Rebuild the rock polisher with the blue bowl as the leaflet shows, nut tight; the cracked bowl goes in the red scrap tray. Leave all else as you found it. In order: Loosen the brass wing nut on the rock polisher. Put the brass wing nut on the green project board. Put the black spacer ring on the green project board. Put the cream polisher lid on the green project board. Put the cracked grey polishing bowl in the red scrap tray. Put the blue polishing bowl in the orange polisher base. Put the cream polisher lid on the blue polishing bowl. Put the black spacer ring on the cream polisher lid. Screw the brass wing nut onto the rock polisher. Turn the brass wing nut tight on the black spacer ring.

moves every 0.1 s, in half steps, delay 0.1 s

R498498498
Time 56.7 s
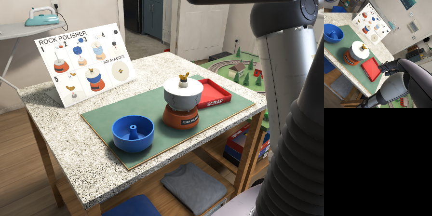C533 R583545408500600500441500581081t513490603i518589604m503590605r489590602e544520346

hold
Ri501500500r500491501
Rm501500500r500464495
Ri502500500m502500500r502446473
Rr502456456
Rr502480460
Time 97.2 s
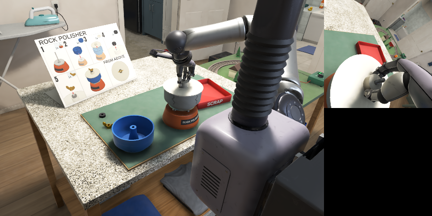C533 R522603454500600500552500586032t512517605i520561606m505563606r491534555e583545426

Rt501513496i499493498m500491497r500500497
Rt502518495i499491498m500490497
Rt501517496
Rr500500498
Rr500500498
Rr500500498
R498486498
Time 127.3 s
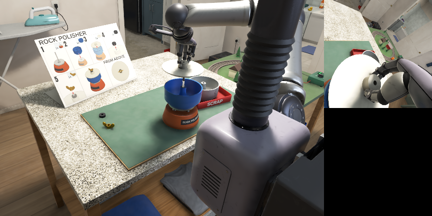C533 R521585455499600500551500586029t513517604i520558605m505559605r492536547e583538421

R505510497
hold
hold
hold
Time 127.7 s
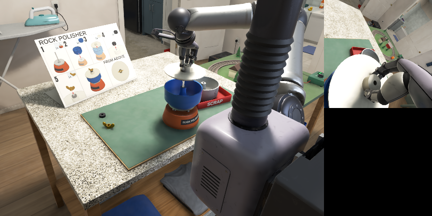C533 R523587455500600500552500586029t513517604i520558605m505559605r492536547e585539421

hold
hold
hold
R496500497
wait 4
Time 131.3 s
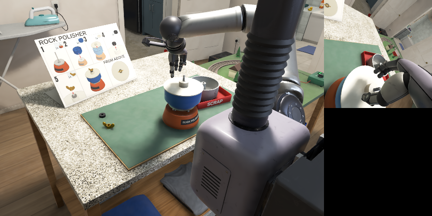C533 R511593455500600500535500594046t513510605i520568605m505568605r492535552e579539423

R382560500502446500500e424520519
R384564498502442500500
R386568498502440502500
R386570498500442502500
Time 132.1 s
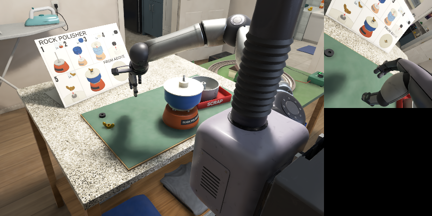C533 R474614456501600500473501596046t513510605i520568605m506568605r492534556e554548428

R386574498502446502500
R388572499500446502500
R394568498500448502500
R404562498502452502500
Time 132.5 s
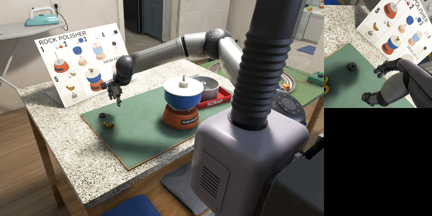C533 R455626456501600500445501584046t513510605i520568605m506568605r492534556e542558429

R425550498502462502500
R445538499502474502500
R467522499502484502500
hold
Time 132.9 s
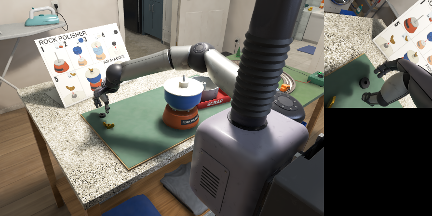C533 R443635456501600500429501570046t513510605i520568605m506568605r492534556e532568427

hold
hold
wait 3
R502498498
hold
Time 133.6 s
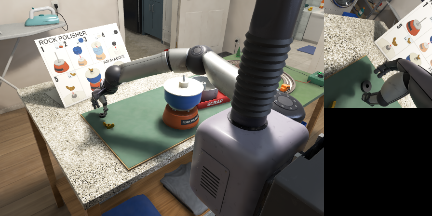C533 R442636456500600500427500569046t513510605i520568605m506568605r492534556e530570426

hold
hold
R500512498t500504500i500496500m500496500
R500526500t500505500i500495500m500495500
R500534500t500505500i500495500
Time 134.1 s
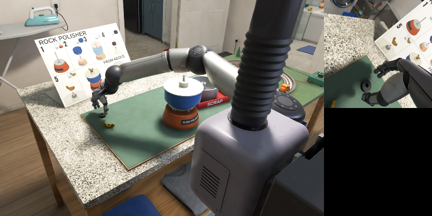C533 R442636457500600500427500569045t513510605i520568605m505567605r492534556e530570426

R500532500t500505500i500495500m500495500e496524501
R502522498i500494500m500495500
Rt499504500i500494500
Rt499504500i500494500m500495500
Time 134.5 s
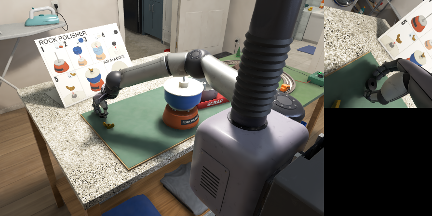C533 R442641457500600500427500569032t513516605i520561605m505561605r492534556e530573426

R500500498t500504500i500494500m500495500
Rt500505500i499494500
Rt500505500i499494500m500495500
Rt500501500i500498500m500499500
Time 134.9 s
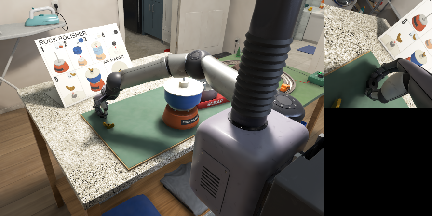C533 R442642457500600500427500569022t513520605i520554606m505556605r492534556e530574427

Rt501505499i500497499m500498499r500500499
Rt501510497i499495498m500497498r500500498
Rt501513497i499494498m500495498
Rr500500498
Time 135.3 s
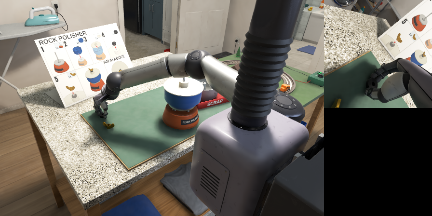C533 R442642457500600500427500569021t513521605i520553606m505554605r492534555e530574427

Rt501513497i499493498m499494498r500500498
R503488496r500500498
R509470498r500500498
R531450498
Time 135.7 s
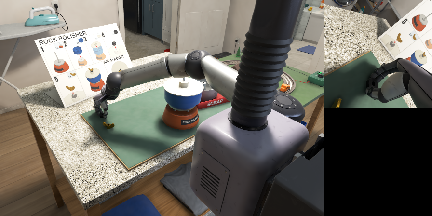C533 R442642457500600500427500569019t513521605i520553606m505554605r492534552e530573427

R560436496r500500498
R589428496
R605424496e610436529
R613422495m500495499r500501498e620444523
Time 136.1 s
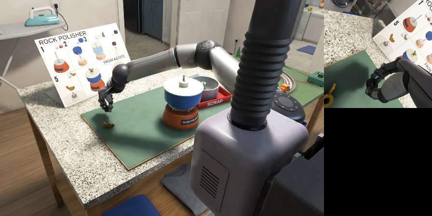C533 R450633457500600501427499569019t513521605i520553606m505554605r492534550e539565430

R614422493e623452516
R616420494
R616420494
R616420494r500501499
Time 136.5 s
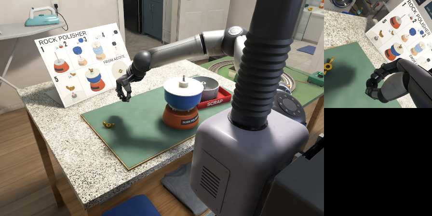C533 R469620456499600501428499569019t513521605i520553606m505554605r492535548e559556433

R614420493
R614422493e623496481
R614422493e619508476
R616422494e616518471
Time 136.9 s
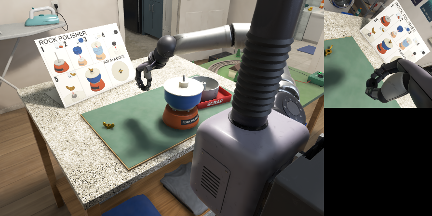C533 R488607456499600501428499569019t513521605i520553606m505554605r492536547e579552431

R616422494e607524467
R614426493e601534466
R609436494
R597452496
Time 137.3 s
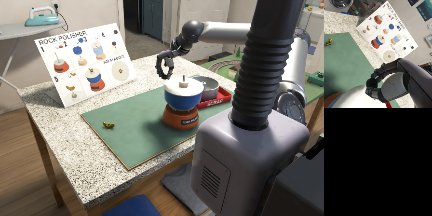C533 R506595455499600501428499569019t513521605i520553606m505554605r492536547e598556425

R578470496
R554484497
R529492498
hold
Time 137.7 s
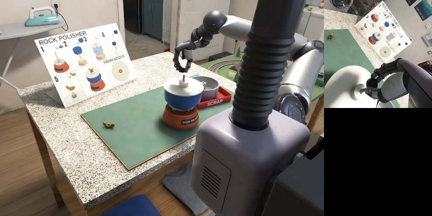C533 R521589454499600500427499569019t513521605i520553606m505554605r492536547e609563421

hold
hold
hold
Rt500512497m501494498
hold
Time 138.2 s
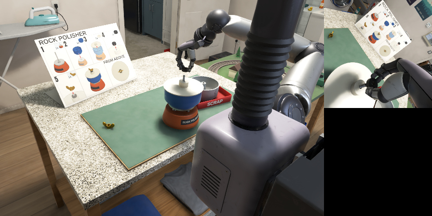C533 R522588454500600500427500569019t513521605i520553606m505554605r492536547e610564421

hold
R496500499
Rt500508498i499495498m499496498
hold
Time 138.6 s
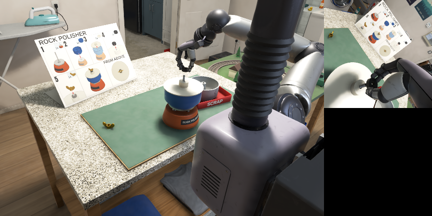C533 R522588454500600500427500569019t512521604i521553606m506554606r492536547e610564421

Rt501509498
hold
Rt502511498
R498502498i499495499
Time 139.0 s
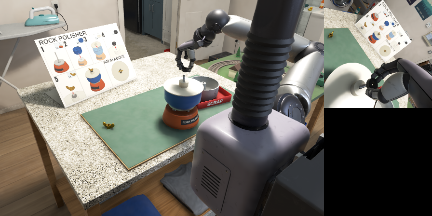C533 R522588455500600500427500569020t512521605i520552605m505554605r492536547e610563421

R496506497m500495498
R496510497i498494498
R496512497
R498512498t500511497
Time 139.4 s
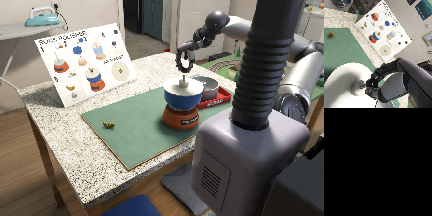C533 R522589454500600500427500569020t513521605i520553605m505554605r492536547e610564421

R498512498
R498512500
R498512500
R498514498
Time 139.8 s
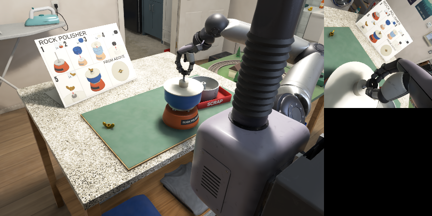C533 R522592454500600500427500569020t512521604i520553605m505554605r492536547e610564421

R498514498
R498514498
R498512498
R498512498
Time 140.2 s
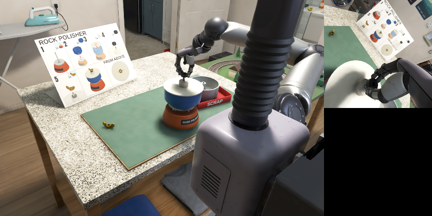C533 R522594454500600500427500569020t512521604i520553605m505554605r492536547e610565421

R498512498
R498514500
R498514500
R498512500
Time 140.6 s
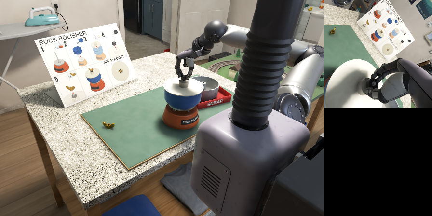C533 R522596454500600500427500569020t512521604i520553605m505554605r492536547e611566421

R498512498
hold
hold
hold
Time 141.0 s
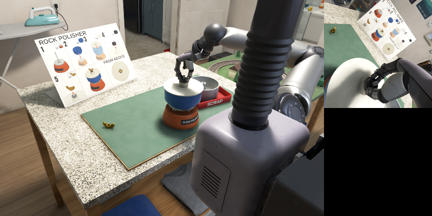C533 R522598454500600500427500569020t512521604i520553605m505554605r492536547e611567421

hold
Rt501509498i500496499m500496499
R498496498t500503500i500499500m500499500
Rt500499500i500501500m500501500
R498492500t500498500i499502500m500502500
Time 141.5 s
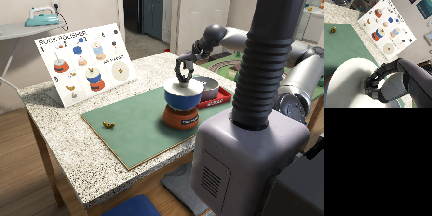C533 R522599454500600500427500569020t512521605i520553605m505554605r492536547e611567421

R496476499t500497500i500503500m500503500
R489462496500504500500t500496500i500504500m500504500
R466466489500514500500t500494500i500510500m500508500r500499504
R438486483500528500500t501496500m500507500
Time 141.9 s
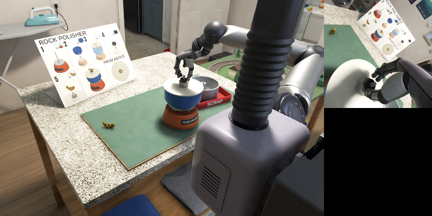C533 R521596454500600500428500569027t512517605i520556605m505557605r492536547e610565421

R415514478500538498500i500506500r500499505
R401538475500544500500m500502500r500499504e395432531
R395550474500546500500m500501500r500499504e379438530
R395558474500546500500e368448525
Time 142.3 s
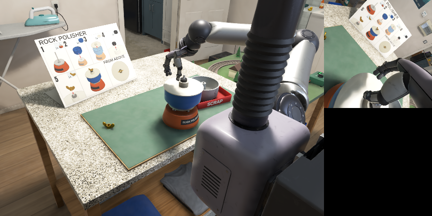C533 R510596452501600500442500581038t513514605i520564605m505564605r492534553e599554425

R398562472502546500500e357460519
R398564472502548502500
R396566472502550502500
R394568471502550502500
